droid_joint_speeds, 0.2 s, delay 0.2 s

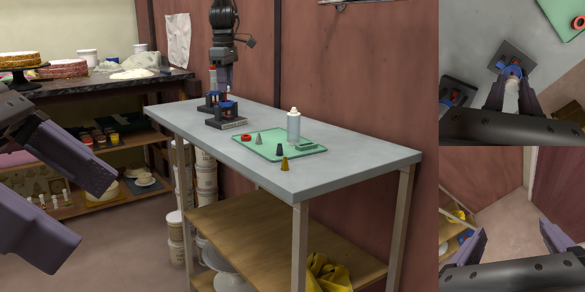R joints -42 86 -69 139 81 -21 -137, 168 -394 203, 72 -12 -68, -15 -99 2, 94. L joints 81 60 -117 78 -55 2 -110, 466 481 123, 1 0 -100, -64 -76 0, 27. Torso joints 607. Base. Camera 227 -653 330, 17 93 -33, 98 -20 -4

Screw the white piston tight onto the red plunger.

[0.00, 0.00, 0.00, 0.01, 0.01, 0.00, 0.00, 0.00, 0.22, -0.06, -0.36, 0.05, 0.15, 0.11, -1.69, 0.82, -0.002, 0.000, 0.000, 0.00]
